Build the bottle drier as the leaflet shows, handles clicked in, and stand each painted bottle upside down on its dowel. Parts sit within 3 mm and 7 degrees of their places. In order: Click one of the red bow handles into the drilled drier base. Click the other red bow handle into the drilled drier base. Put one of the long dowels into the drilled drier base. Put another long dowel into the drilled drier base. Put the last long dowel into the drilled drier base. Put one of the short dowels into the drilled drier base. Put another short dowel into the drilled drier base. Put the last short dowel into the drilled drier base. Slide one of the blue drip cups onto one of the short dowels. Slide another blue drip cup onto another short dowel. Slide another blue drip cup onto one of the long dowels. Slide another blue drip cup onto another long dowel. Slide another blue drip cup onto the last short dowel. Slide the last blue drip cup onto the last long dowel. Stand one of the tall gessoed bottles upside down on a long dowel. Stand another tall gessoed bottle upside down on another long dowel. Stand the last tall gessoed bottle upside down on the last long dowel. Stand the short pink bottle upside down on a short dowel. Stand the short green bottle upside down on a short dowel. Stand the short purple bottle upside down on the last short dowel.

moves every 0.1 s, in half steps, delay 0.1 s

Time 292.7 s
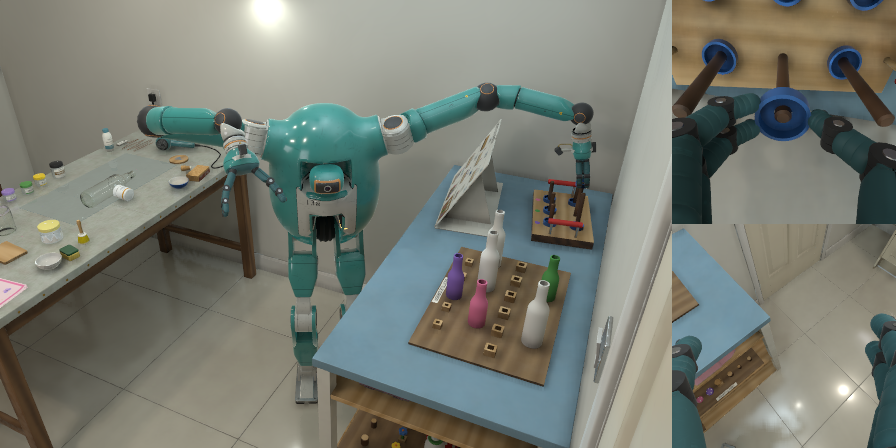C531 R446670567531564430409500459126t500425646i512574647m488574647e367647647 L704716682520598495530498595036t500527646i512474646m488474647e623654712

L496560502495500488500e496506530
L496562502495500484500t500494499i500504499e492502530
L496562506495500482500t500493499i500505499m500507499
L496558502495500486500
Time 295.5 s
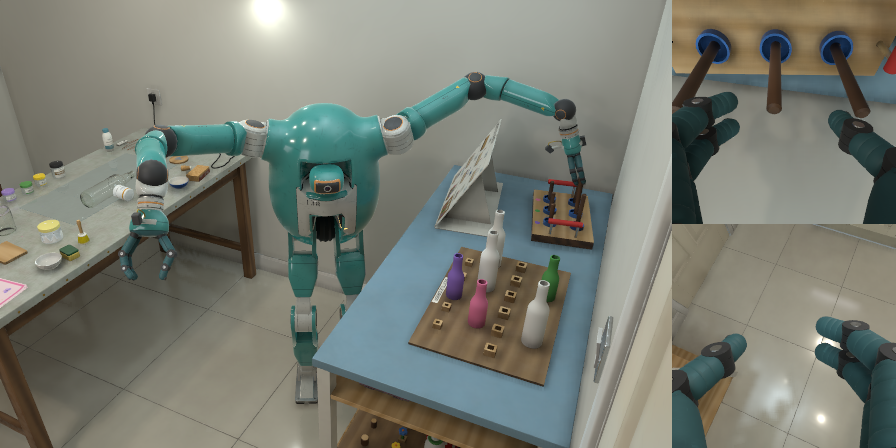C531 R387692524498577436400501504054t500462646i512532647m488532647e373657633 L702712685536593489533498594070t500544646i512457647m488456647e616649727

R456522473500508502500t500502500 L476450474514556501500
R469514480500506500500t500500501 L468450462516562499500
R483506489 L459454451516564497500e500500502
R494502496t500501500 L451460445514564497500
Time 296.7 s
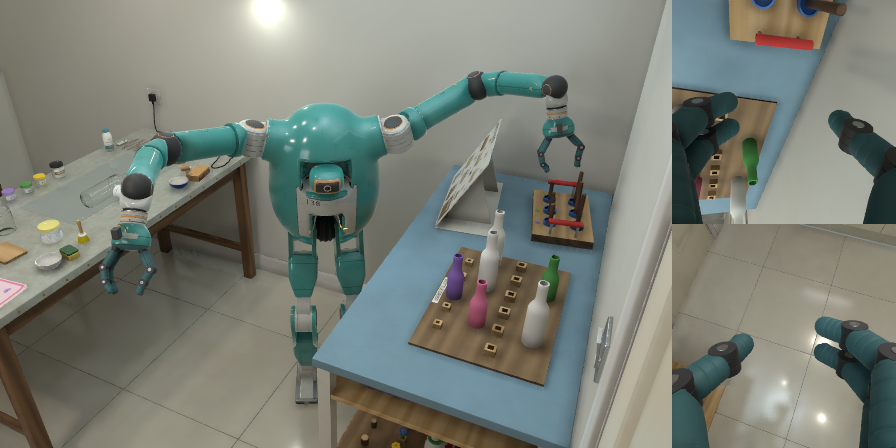C531 R376697517493577436401500511047t500467646i512532647m488532647e377661628 L668685649519596478594475475070t500544646i512457646m488456647e617647723

L424482427504564492500
L424484427504564492500
L424486431502566492500
L422490433499566492500
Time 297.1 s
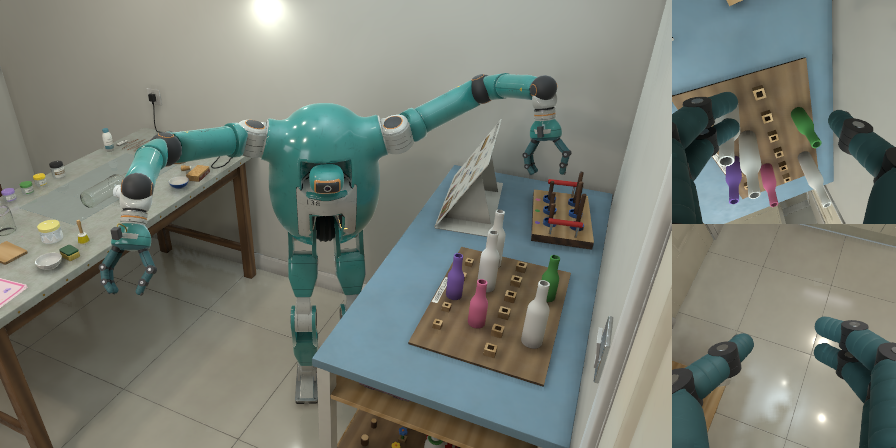C531 R376697517493577436401500511047t500467646i512532647m488532647e377661628 L652681633513596474568472433070t500544646i512457646m488456647e620648716

L420492437497564492500
L420494439495564490500
L419496443493564488500
L417496447491564487500
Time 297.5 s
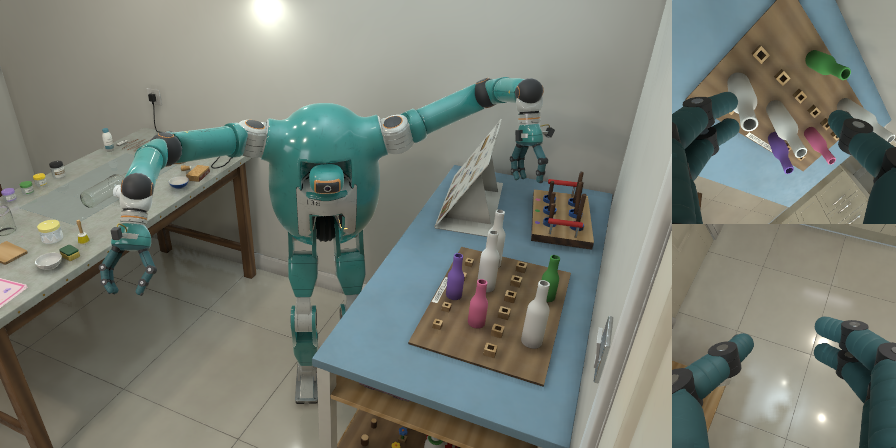C531 R376697517493577436401500511047t500467646i512532647m488532647e377661628 L634680619507594467525466409070t500544646i512457646m488456647e622649709

L417498451489564485500
L417500453487562485500
L417502455485560483500
L415502457481560481500
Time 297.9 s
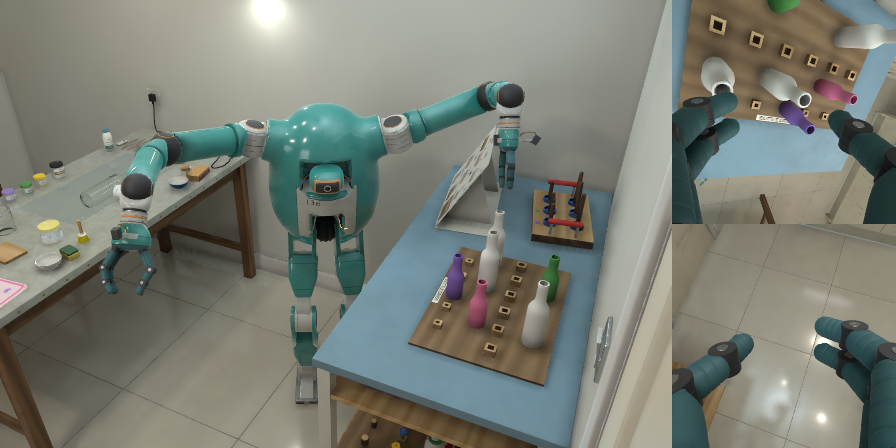C531 R376697517493577436401500511047t500467646i512532647m488532647e377661628 L615679608500591458476459412070t500544646i512457646m488456647e623650703

L414500461479560481500
L414500461479560479500
L412502460477558477500
L410502460476556474500
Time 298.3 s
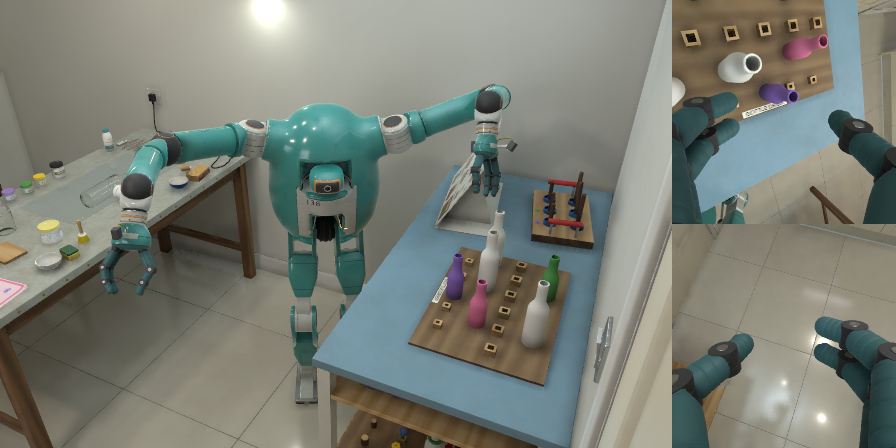C531 R376697517493577436401500511047t500467646i512532647m488532647e377661628 L596679598493584446434456440070t500544646i512457646m488456647e624651698

L408498460476554472500
L406494460476552472500
L406490458474550470500e496504442
L407488456474548470500e492500437
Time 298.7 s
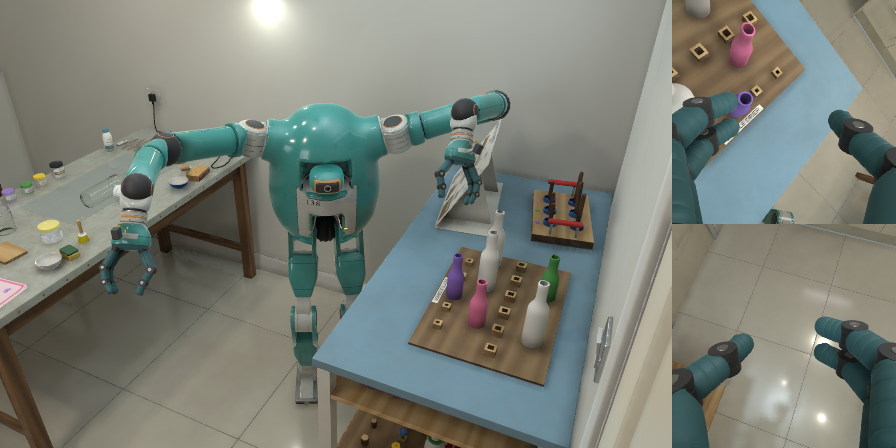C531 R376697517493577436401500511047t500467646i512532647m488532647e377661628 L576678589486576436408466480070t500544646i512457646m488456647e624652688

L409484454476544470500
L415482455478538471500
L425478457482532475500
L438478462485526481500
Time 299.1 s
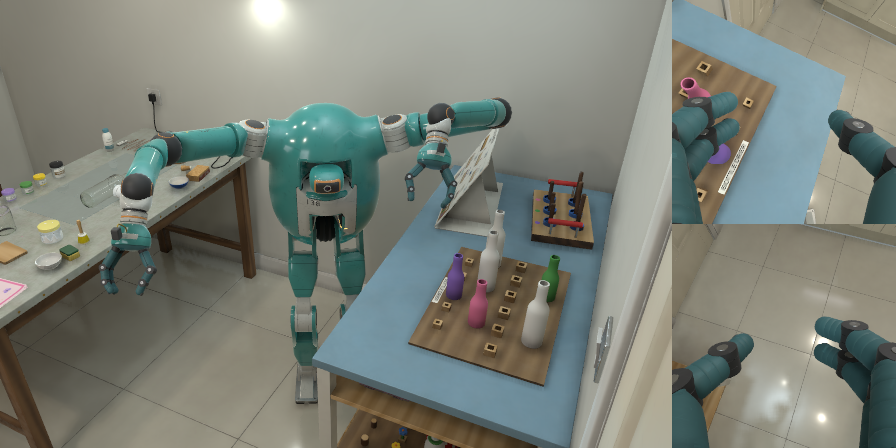C531 R376697517493577436401500511047t500467646i512532647m488532647e377661628 L556674579481568429402488515070t500544646i512457646m488456647e621653671

L454484469489518485500
L467488478491512489500
L483492489
hold
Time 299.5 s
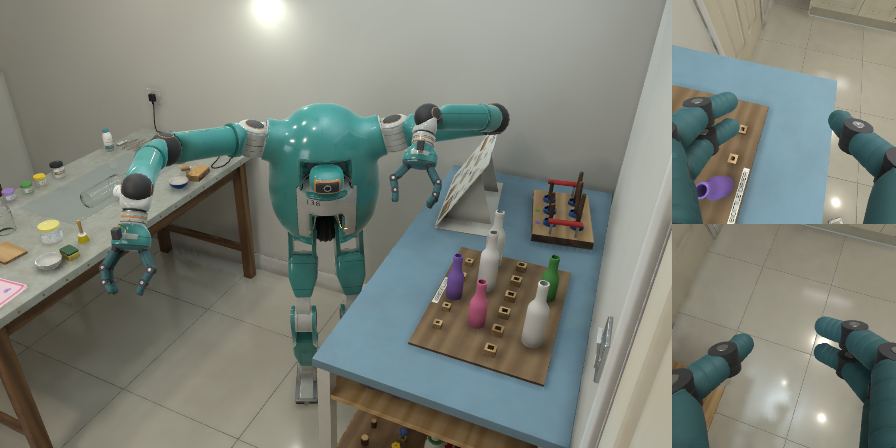C531 R376697517493577436401500511047t500467646i512532647m488532647e377661628 L547671572479565427404500528070t500544646i512457646m488456647e616653660

L500500500500500500500
hold
hold
B500500504
B500500512
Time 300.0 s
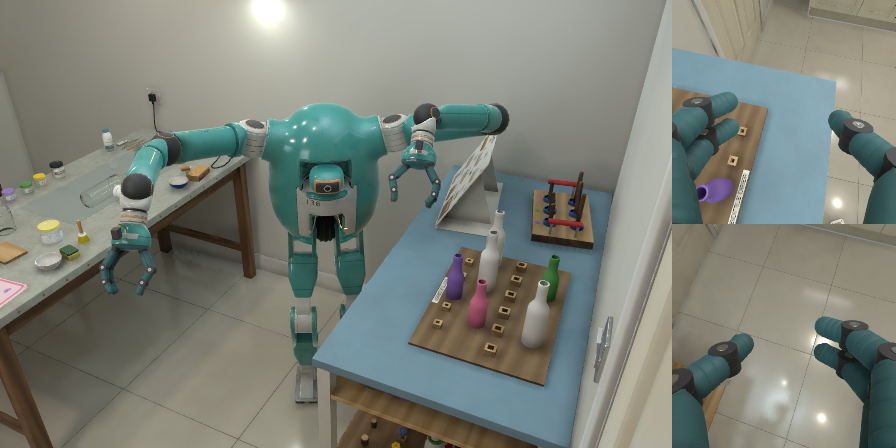C531 R376697517493577436401500511047t500467646i512532647m488532647e377661628 L546671572479564427404500528070t500544646i512457646m488456647e616653659

B500500521
B500499529
B501499537
B501500544
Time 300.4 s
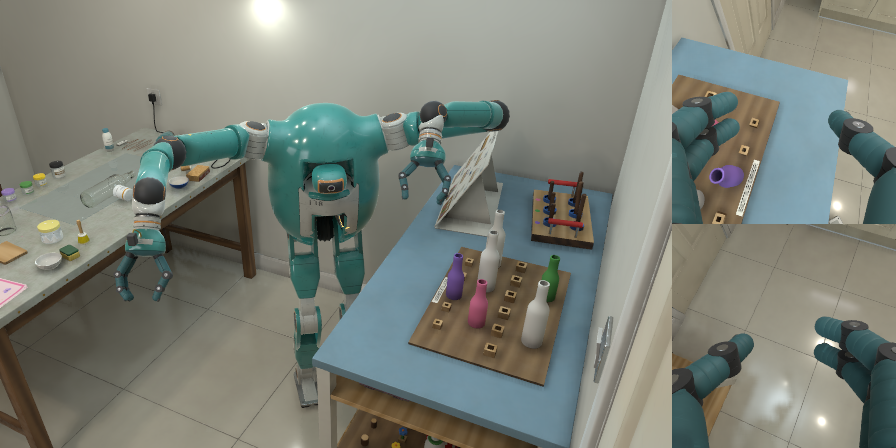C531 R390697510498577436400500504047t500467646i512532647m488532647e381661622 L556671577484564425402500521070t500544646i512457646m488456647e618653666

B500500551
B500499557
B500499563
B500499568
